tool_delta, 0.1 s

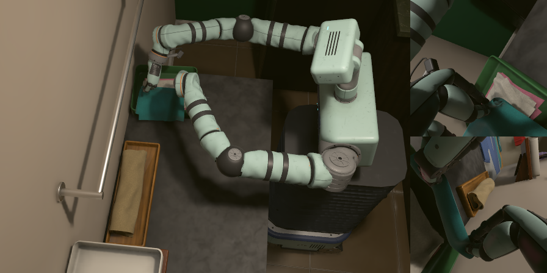R -185 1352 896, -44 90 -2, -6 -6 -100, 0, tips 12 27 105, 20 37 104, 5 39 106. L -72 1352 900, -31 95 3, -6 1 -100, 0, tips 12 -31 104, 17 -41 105, 4 -41 104. Base. Camera 1471, 1 89 46, 100 -2 0

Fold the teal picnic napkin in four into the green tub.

R504478510499500501500t502519493i496492496m499493496 L504478512499500500500t502483493i499509496m500503498 B500500500
